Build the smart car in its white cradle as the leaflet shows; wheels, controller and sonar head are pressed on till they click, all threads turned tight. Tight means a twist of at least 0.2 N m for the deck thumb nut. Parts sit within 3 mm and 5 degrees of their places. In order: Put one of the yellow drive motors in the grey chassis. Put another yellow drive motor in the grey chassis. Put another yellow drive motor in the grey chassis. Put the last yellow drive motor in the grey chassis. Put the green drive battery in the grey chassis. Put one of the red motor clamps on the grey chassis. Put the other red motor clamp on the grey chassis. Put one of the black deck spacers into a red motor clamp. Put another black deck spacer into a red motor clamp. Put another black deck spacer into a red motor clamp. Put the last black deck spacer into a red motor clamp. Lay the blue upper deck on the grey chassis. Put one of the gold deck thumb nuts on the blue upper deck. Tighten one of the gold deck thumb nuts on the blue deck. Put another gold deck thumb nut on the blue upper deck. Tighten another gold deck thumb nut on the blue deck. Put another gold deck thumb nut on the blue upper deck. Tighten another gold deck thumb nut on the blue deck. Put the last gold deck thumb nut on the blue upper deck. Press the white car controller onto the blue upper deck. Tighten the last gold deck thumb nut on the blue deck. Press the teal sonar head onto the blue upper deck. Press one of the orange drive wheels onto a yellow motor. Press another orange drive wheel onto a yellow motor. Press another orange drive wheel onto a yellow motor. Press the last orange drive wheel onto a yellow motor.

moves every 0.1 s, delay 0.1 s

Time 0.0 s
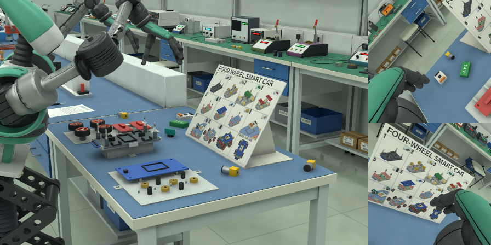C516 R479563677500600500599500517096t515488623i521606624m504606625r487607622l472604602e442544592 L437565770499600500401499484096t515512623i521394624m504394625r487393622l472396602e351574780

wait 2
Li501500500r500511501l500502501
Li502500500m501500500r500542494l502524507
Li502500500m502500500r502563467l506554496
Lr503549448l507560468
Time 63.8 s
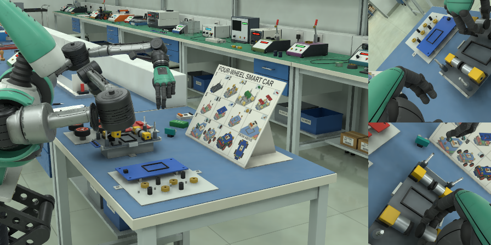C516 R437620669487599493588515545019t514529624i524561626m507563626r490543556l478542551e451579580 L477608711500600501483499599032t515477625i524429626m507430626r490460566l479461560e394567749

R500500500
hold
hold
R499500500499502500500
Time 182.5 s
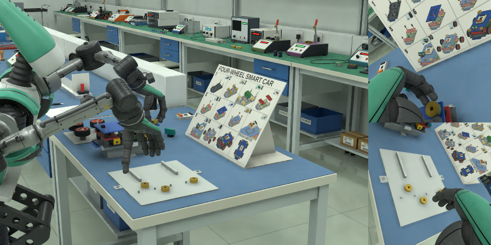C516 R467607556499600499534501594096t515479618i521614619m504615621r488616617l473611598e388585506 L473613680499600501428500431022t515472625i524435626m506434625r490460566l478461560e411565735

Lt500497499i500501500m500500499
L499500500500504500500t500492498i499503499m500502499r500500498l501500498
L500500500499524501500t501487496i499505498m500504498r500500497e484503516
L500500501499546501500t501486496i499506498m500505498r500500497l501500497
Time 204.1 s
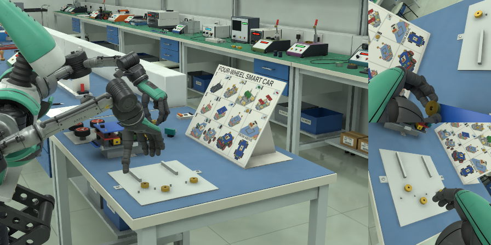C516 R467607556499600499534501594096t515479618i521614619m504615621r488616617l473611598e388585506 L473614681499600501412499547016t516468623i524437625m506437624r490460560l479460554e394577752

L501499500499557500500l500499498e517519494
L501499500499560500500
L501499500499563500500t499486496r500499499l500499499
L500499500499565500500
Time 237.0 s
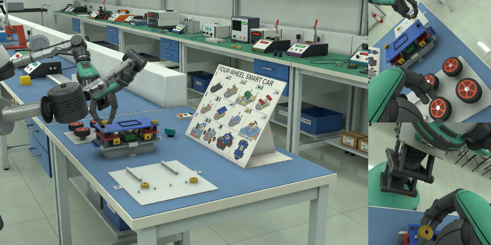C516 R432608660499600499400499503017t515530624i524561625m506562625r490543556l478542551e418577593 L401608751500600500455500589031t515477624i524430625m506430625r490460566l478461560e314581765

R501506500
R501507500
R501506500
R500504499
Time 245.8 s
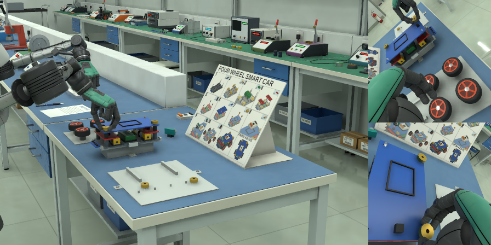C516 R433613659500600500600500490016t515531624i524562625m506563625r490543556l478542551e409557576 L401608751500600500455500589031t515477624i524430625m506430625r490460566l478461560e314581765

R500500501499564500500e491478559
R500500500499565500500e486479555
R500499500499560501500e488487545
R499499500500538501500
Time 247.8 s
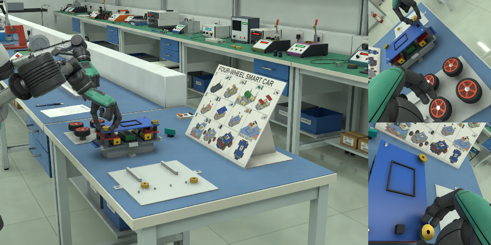C516 R433613659500600498600500502027t516526624i524568625m506568625r490542557l478541553e406554574 L401608751500600500455500589031t515477624i524430625m506430625r490460566l478461560e314581765

R499499499501440500500r500497504l501499504
R500500499501442501500t500499500i500501500r500498504l501499504
R501500499501445501500l500500502
R502500500500446501500l500500502
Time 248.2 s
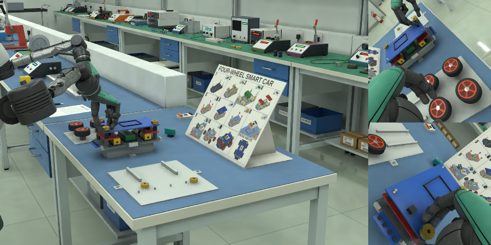C516 R432614659501600498558501582029t515525624i524569625m506569625r490539564l479539558e404568556 L401608751500600500455500589031t515477624i524430625m506430625r490460566l478461560e314581765

R501499500500445501500r500501501e511522507
R501500500500443501500r500501501
R501501500500440502500r500501501
R501499501500437502500
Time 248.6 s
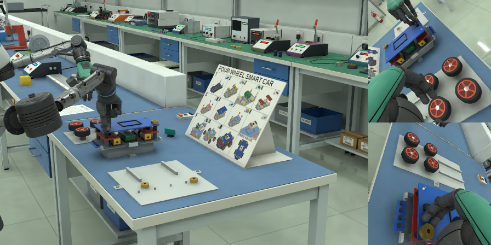C516 R433614659501600498484502599030t515525624i524569625m506569625r490540565l478539560e407576558 L401608751499600500455500589031t515477624i524430625m506430625r490460566l478461560e315582765

R499499501500436501500
R499500500500436501500e517503554
R500500500500436501500e512494558
R500500501499437501500
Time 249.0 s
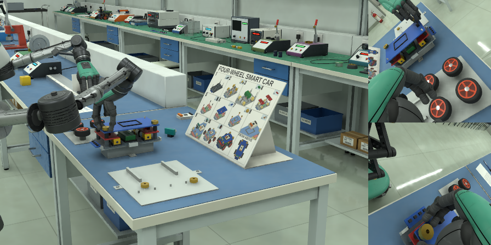C516 R433613659500600499414500551030t515525624i524569625m506569625r490540566l478539560e416579575 L401608751500600500455500589031t515477624i524430625m506430625r490460566l478461560e314581765

R499500501499455500500
R499500501499479500500
R500499499499495500500
hold
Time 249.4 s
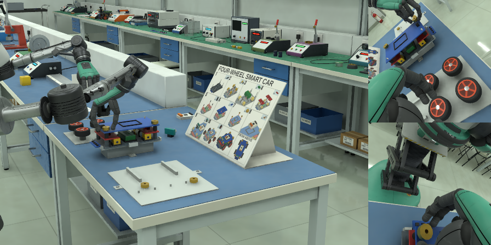C516 R433613659500600500400500502030t515525624i524569625m506569625r490540566l478539560e418577591 L401608751499600500455500589031t515477624i524430625m506430625r490460566l478461560e314581765

hold
R500500500t500504500i500496500m500496500
R500500499500501500500i500495500m500495500
Rt500504500i500495500m500495500
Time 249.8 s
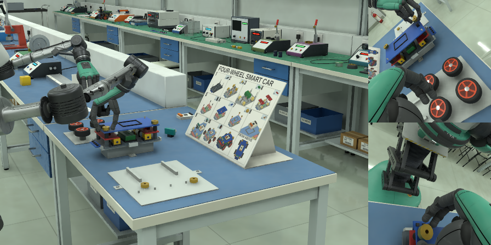C516 R433613659499600499400499502026t515527624i524567625m506567625r490540566l478539560e418577592 L401608751500600500455500589031t515477624i524430625m506430625r490460566l478461560e314581765

R500500499t500504500i500496500m500496500
Rt500499500i500499500m501500500
R500500500499504500500t501505499i499498499m500498499l500500499
R500500499499524499500t501512496i499495498m500495497r500500497l501500497e498498478
R500500499500547499500t502516495i499493498m499492497
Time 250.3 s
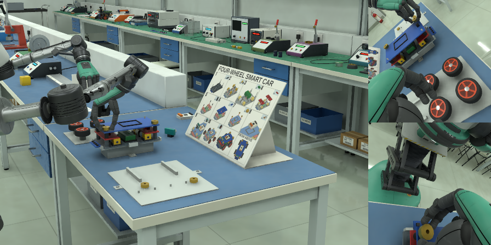C516 R433613659499600499400499504020t515528624i524563625m507564625r490540566l478539560e418578591 L401608751500600500455500589031t515477624i524430625m506430625r490460566l478461560e314581765

R500499499501561500500r500500497l501500497e490499442
R499499499501564500500t502514496i499493498m500492497r500500497l501500497
R499499499501565500500e481496444
R499499500501564499500r500500497l500500498
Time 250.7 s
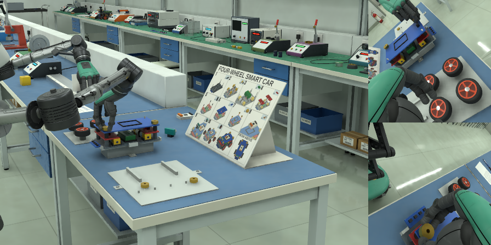C516 R433614659500600498429501570017t515531623i524562625m506563625r490540562l479539556e414577572 L401608751500600500455500589031t515477624i524430625m506430625r490460566l478461560e314581765

R500499500501561499500l500500498
R500499500501558499500r500501497l500500498e482493471
R500499500501556500500
R500499500501555500500l500501498
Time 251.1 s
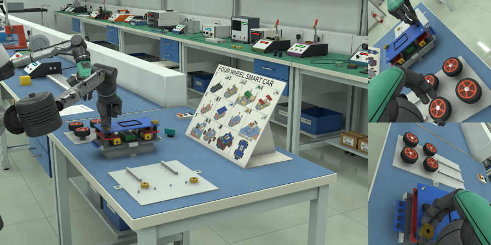C516 R433614659500600498505502600017t515531624i524562625m507563625r491540559l479539553e407575557 L401608751500600500455500589031t515477624i524430625m506430625r490460566l478461560e314581765

R500500500501554500500r499501499l500501499e497483504
R500500500500556499500
R500499500500558499500r499501499l500501499
R500499500500561500500e510472541
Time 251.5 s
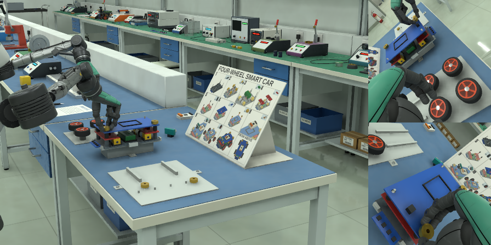C516 R433614659500600498572501569017t515531624i524562625m507563625r490541557l479540552e405569557 L401608751500600500455500589031t515477624i524430625m506430625r490460566l478461560e314581765

R500499500500563500500
R501499500500565500500e509474560
R501500500500565499500e506480563
R500500500499564499500e498477561
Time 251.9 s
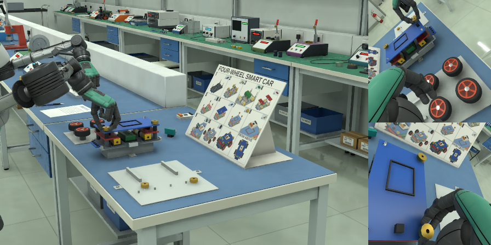C516 R433614659499600499600501490017t515531624i524562625m507563625r490542556l478541551e409559576 L401608751500600500455500589031t515477624i524430625m506430625r490460566l478461560e314581765

R500500500499564500500e490475558
R500499499500564500500e485476553
R500499499500559500500e487486543
R500499499500537500500
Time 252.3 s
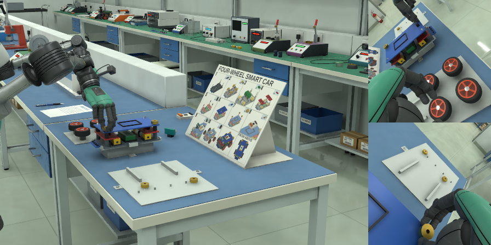C516 R433614659500600499555499417017t515531624i524561625m507563625r490542556l478541551e407549598 L401608751500600500455500589031t515477624i524430625m506430625r490460566l478461560e314581765

R500499499500515500500
hold
Rt503510497i499497499m499495498r500501499l500501500
Rt503511497m499494498
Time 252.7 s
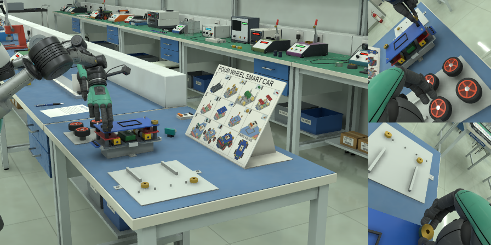C516 R433614659500600499524499403017t515530624i524561625m507563625r490542556l478541551e405548605 L401608751500600500455500589031t515477624i524430625m506430625r490460566l478461560e314581765

Rt501505499i499498500m500497499
Rt499500500i500499500m501500500r500499501l500499500
R500499500500485500500t499499500i500501500m501501500e498495493
R500500500500461500500t499499500m500502500
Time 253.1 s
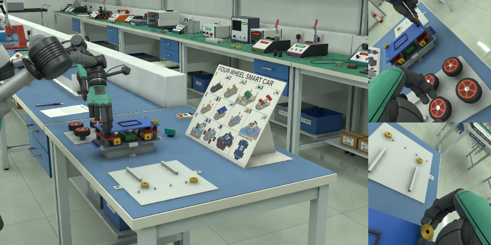C516 R433613659500600499525499403019t515529624i524562625m507563625r490542556l478542551e405548605 L401608751500600500455500589031t515477624i524430625m506430625r490460566l478461560e314581765

R499499499500442500500t500499500i500502500m500503500e497491462
R498500499500436500500t500497500i500503500m500503500
R499499500500436500500e505513443
R499500500500436501500i500503500m500502500r500499502l501500501e510530437
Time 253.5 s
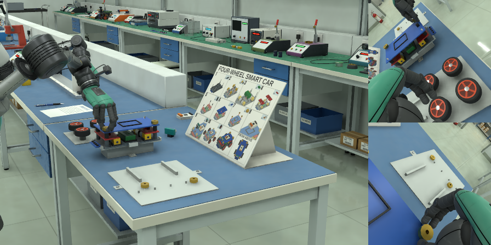C516 R433613659500600499580499440024t515527624i524565625m507566625r490542557l478541551e404546592 L401608751500600500455500589031t515477624i524430625m506430625r490460566l478461560e314581765

R500500499500436501500i500503500r500499504l502498503
R500500499500436500500m499501500l501498505
R499500499501439500500r500500506l500499503
R499499499501442500500l500500502
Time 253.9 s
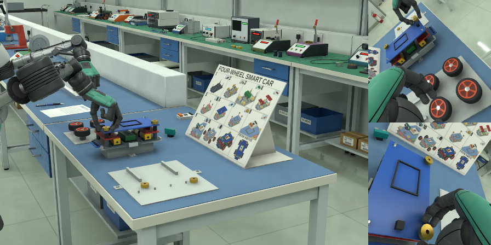C516 R433614659500600498597501524028t515525624i524568625m507568625r490541560l479539554e406558568 L401608751500600500455500589031t515477624i524430625m506430625r490460566l478461560e314581765

R500500499501444501500r500500504l500500502e493526470
R501500499500445501500
R502500500501446501500l501500502
R502500500501446501500r500500501l501500502e511524505
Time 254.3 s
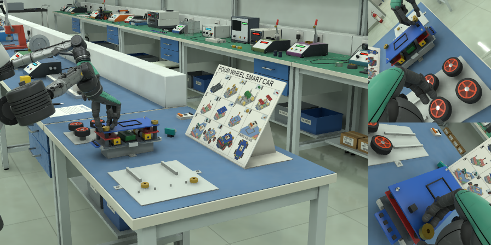C516 R432614659500600497551502586029t515525624i524569625m506569625r490540565l478539557e404569555 L401608751500600500455500589031t515477624i524430625m506430625r490460566l478461560e314581765

R501500500500444501500
R500500500500440501500l500500501
R500499500500437501500l500500501
R500500500500436501500
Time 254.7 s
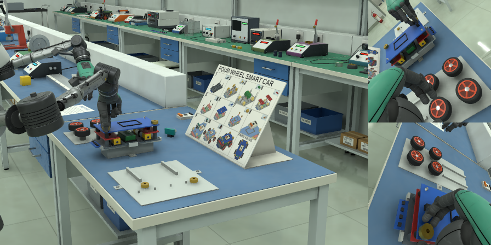C516 R433614659501600498487502599029t515525624i524569625m506569625r490540566l479539559e409576560 L401608751500600500455500589031t515477624i524430625m506430625r490460566l478461560e314581765

R500500501500436501500
R500500501499436501500e514497560
R500500501499436500500e508493559
R500499500499453500500
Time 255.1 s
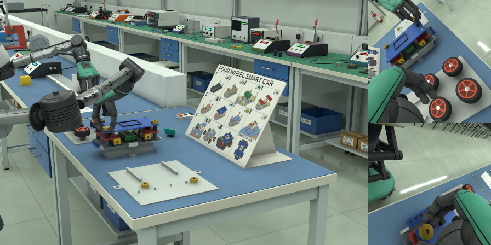C516 R433614659500600500410500543029t515525624i524569625m506569625r490540566l479539559e417578580 L401608751500600500455500589031t515477624i524430625m506430625r490460566l478461560e314581765

R499500500499477500500
R500500499
hold
R500499500499500500500
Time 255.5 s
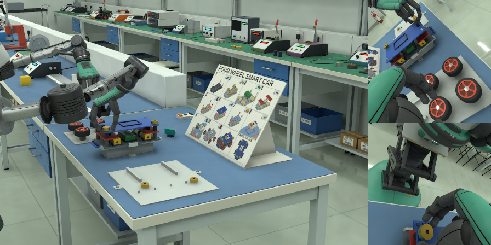C516 R433614659500600500400500502029t515525624i524569625m506569625r490540566l479539559e418577591 L401608751500600500455500589031t515477624i524430625m506430625r490460566l478461560e314581765

hold
hold
Rt500503500i500497500m500497500
R499500500500501500500t500504500i500496500m500496500
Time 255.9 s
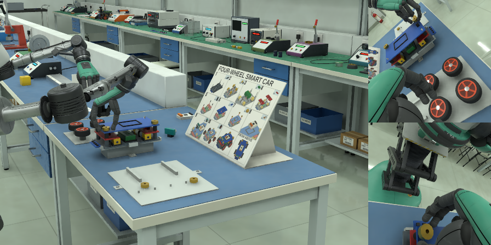C516 R433614659499600499400500502029t515525624i524569625m506569625r490540566l479539559e418577592 L401608751500600500455500589031t515477624i524430625m506430625r490460566l478461560e314581765

Rt500504500i500496500m500495500
Rt500504500i500496500m500496500
Rt500501500i499500500m501500500
R500500500500504500500t501507498i499498499m500498499r500500498l500500499
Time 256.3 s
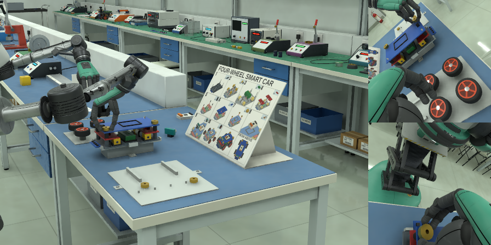C516 R433614659499600499400499503020t515529624i524564625m506564625r490540566l479539559e418577592 L401608751500600500455500589031t515477624i524430625m506430625r490460566l478461560e314581765

R500500500500524499500t501513496i499495498m500495497r500500497l501500497e498498478
R500500499500547499500t501515495i499493498m499493497r500500497
R500499498501561500500t502514496i499492498m499493498r500500497l501501497e490498442
R500499498501564500500r500500497
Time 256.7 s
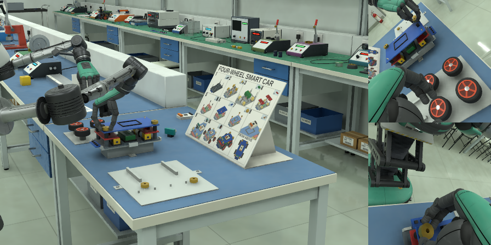C516 R433614659501600498406501533017t514532623i524564625m506563624r490540563l479539557e417577584 L401608751500600500455500589031t515477624i524430625m506430625r490460566l478461560e314581765

R500499499501564500500r500500497l500500498
R499500500501564500500m500493497r500500497l500500498e479497450
R499499500501562499500
R499499500501559499500r500501497l500501498
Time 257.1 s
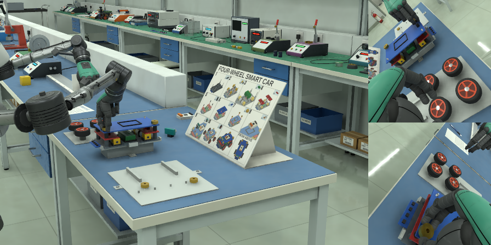C516 R433614659500600498465502594016t514532624i524563625m505562625r490540560l479540554e410576563 L401608751500600500455500589031t515477624i524430625m506430625r490460566l478461560e314581765

R500499500501556499500
R500499500501554500500e492487494
R500499500500554500500r500501499l500501499
R500500501500556500500
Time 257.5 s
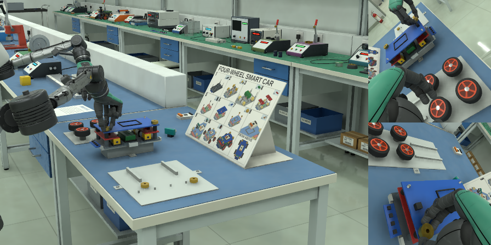C516 R433614659500600498542502591016t515532624i524563625m505562624r490541557l478541552e405573555 L401608751500600500455500589031t515477624i524430625m506430625r490460566l478461560e314581765

R500499501500558499500e507473529
R500499501500561499500t502514496r499501499l500501499
R500499501500563499500e509468553
R500500501500565500500
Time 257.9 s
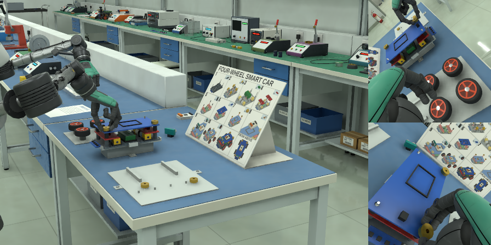C516 R433614659500600499594501534016t514531624i524563625m505562624r490542557l478542551e407563564 L401608751500600500455500589031t515477624i524430625m506430625r490460566l478461560e314581765

R501499501499565500500e506480562
R500500501499565500500e499479562
R500500501499564500500e490475559
R500500500499565500500e485477555
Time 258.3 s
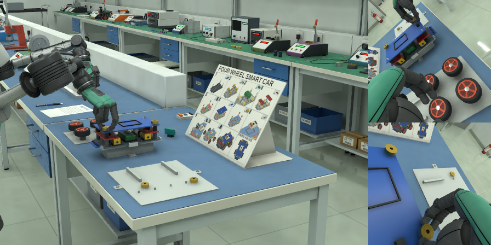C516 R433614659500600499586500449016t513531624i524562625m505562624r489543556l478542551e410554587 L401608751500600500455500589031t515477624i524430625m506430625r490460566l478461560e314581765

R500499500499559501500e489488544
R500499500500538501500
hold
hold
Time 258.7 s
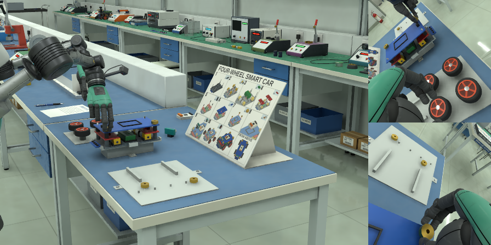C516 R433614659500600498528498404016t513531624i524562625m505562624r489543556l478542551e406548604 L401608751500600500455500589031t515477624i524430625m506430625r490460566l478461560e314581765

Rt505515495
Rt504514496m500495498
Rt502507498i499497499m500497499
R500499500500501500500t499500500i499500500m500499500
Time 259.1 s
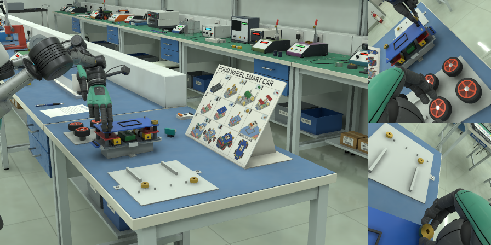C516 R433614659500600499526499403016t514531624i524562625m505562624r489543556l478542551e406548604 L401608751500600500455500589031t515477624i524430625m506430625r490460566l478461560e314581765

R500499500500486500500t499499500i500501500m500501500
R500499500500461500500t500499500i500501500m500502500e497492478
R499499500500442501500t500498500i500502500m500503500
R499499500500436500500t500497500i500503500m500503500
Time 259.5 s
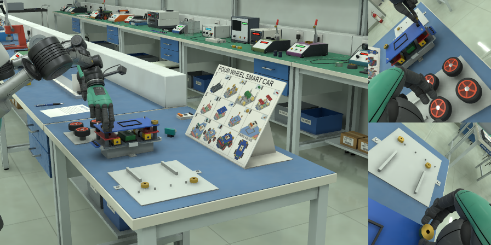C516 R433614659500600499546499411020t513529624i523564625m505564625r489543556l478542551e406547601 L401608751500600500455500589031t515477624i524430625m506430625r490460566l478461560e314581765

R499500500500436500500t499497500
R499499499500436500500t500498500i500502500m500502500r500499502l500499501e504521439
R499500499500436500500t501498500i500502500m501502500r500499504l500499502
R499500499500436500500l501498505e497532439
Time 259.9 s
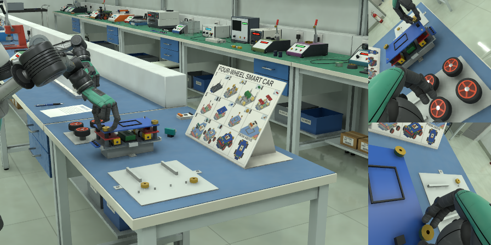C516 R433614659500600498598500480026t513526624i523567625m505567625r490542556l478542551e406550580 L401608751500600500455500589031t515477624i524430625m506430625r490460566l478461560e314581765

R499500499500438500500r500499506l501499503
R499499499501442501500l501499505
R500500499501445501500t501500500r500499505l501499504e495528470
R501500500501447501500r500500502l501499503
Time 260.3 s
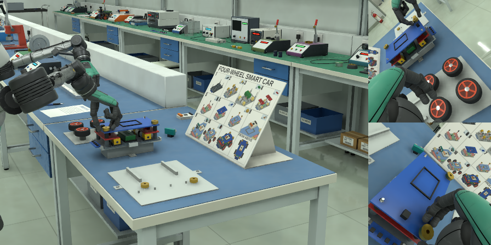C516 R432614659500600498580501561029t514525624i523568625m506569625r490541563l478540556e404563559 L401608751500600500455500589031t515477624i524430625m506430625r490460566l478461560e314581765

R501500500501448501500r500500502
R501500500500447501500i500501500l500500501e511524505
R501500499500446501500
R501501500500443502500
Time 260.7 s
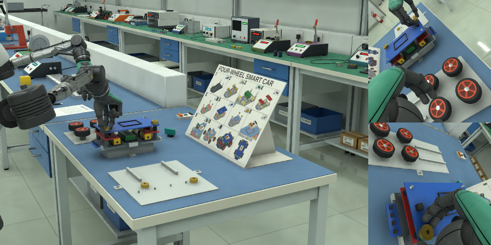C516 R433614659501600498518502598029t515525624i523569625m506569625r490540566l479539559e405571555 L401608751500600500455500589031t515477624i524430625m506430625r490460566l478461560e314581765

R501500500500440502500
R500499501500437501500e521504547
R499499501500435501500
R500499501500435501500e515500559
